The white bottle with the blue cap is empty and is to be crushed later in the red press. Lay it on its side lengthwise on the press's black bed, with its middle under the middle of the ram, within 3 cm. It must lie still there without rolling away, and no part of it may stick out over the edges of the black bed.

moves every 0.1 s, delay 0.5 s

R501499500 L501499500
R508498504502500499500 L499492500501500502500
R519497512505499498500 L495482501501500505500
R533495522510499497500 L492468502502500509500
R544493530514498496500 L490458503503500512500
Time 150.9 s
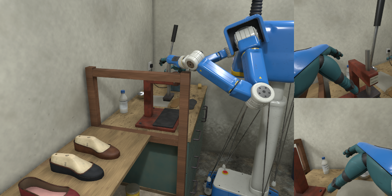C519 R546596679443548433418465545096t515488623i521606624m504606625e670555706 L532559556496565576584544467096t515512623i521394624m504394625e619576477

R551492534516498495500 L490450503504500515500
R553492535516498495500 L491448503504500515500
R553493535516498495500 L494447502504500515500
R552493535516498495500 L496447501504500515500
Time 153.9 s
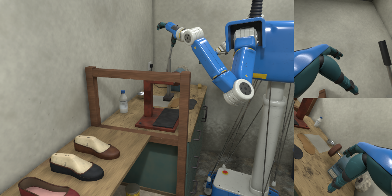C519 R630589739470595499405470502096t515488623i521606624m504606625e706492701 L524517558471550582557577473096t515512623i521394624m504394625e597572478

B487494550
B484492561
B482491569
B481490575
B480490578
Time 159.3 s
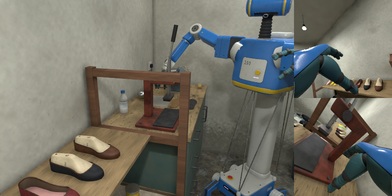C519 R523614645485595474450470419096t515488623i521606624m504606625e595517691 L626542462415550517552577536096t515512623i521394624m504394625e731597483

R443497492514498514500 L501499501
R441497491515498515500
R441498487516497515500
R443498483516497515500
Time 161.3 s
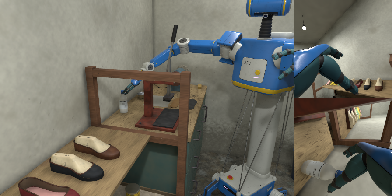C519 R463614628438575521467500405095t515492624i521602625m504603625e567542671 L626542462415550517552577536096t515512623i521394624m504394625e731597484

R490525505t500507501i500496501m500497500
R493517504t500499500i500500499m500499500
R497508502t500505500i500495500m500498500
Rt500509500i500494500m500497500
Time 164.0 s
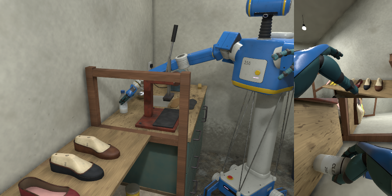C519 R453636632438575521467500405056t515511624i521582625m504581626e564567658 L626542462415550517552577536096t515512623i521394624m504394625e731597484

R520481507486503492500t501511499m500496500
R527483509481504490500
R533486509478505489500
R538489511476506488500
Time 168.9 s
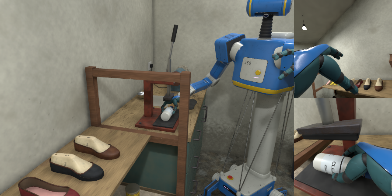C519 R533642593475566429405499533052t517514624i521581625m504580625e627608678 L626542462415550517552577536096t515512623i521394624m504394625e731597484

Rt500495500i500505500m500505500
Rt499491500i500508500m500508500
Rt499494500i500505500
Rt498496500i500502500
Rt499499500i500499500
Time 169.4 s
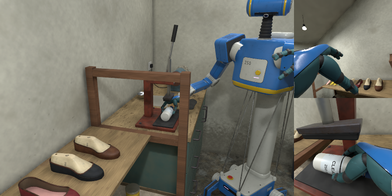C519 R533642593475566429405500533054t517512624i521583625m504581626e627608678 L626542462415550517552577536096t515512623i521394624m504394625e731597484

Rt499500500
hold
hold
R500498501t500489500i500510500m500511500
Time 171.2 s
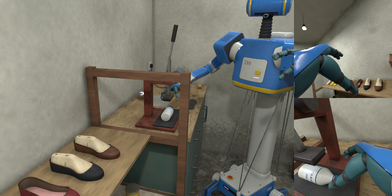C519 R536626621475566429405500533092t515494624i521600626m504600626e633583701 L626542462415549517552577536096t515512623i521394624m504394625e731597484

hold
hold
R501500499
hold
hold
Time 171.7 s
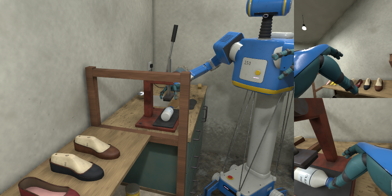C519 R535626623475566429405500533092t515494624i521600626m504600626e634581702 L626542462415550517552577536096t515512623i521394624m504394625e731597483

hold
hold
hold
hold
hold
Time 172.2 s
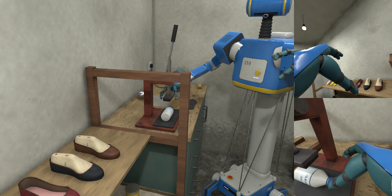C519 R535626623475566429405500533092t515494624i521600626m504600626e634581701 L626542462415550517552577536096t515512623i521394624m504394625e731597483

hold
hold
hold
hold
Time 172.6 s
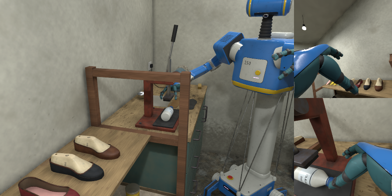C519 R535626623475566429405500533092t515494624i521600626m504600626e634581701 L626542462415550517552577536096t515512623i521394624m504394625e731597483

hold
hold
hold
hold
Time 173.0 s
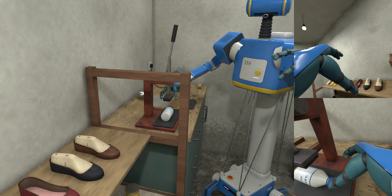C519 R535626623475566429405500533092t515494624i521600626m504600626e634581701 L626542462415550517552577536096t515512623i521394624m504394625e731597483

done
